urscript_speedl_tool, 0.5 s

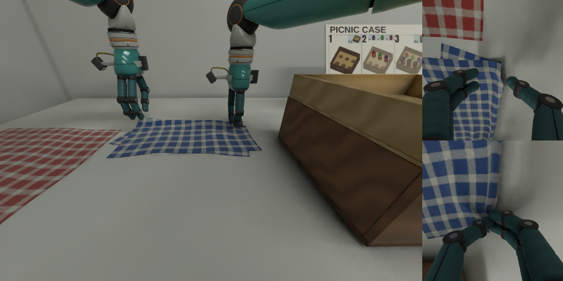R 72 168 410, 1 100 0, -1 0 100, 0, tips 0 -6 145, 12 3 146, -12 2 146. L -197 137 407, 0 100 0, 0 0 100, 43, tips 0 31 145, 12 -29 146, -12 -29 146. Base. Head 0 30. Camera 989, 0 50 87, 100 0 0

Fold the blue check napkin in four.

speedl(in_tool([0.000, 0.000, 0.000, 0.00, 0.00, 0.00]), a=5) # right
rq_move(255) # right
set_thumb([0.000, 0.000, 0.000]) # right
set_index([0.000, 0.000, 0.000]) # right
set_middle([0.000, 0.000, 0.000]) # right
speedl(in_tool([-0.004, -0.049, -0.024, 0.00, 0.00, 0.60]), a=5) # left
rq_move(168) # left
set_thumb([0.000, 0.000, 0.000]) # left
set_index([0.000, 0.000, 0.000]) # left
set_middle([0.000, 0.000, 0.000]) # left
set_base([0.000, 0.000, 0.000])
set_head([0.00, 0.00])
